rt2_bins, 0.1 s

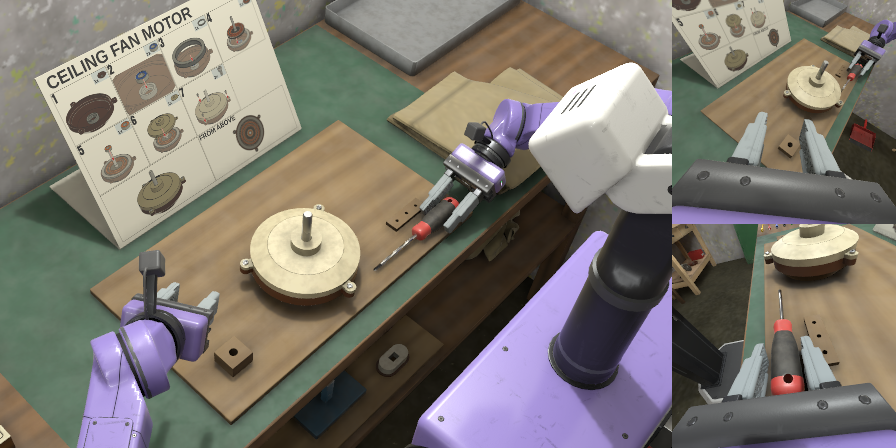R 419 -355 851, 3 89 -46, 100 -4 0, 42. L 482 132 1027, 40 -73 -56, -88 -48 1, 42. Base. Camera -27 532 1924, 39 -53 -75, -74 -66 8

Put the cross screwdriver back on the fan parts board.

0 128 131 137 138 128 129 141 128 128 128 128 128 128 142 128 128 128
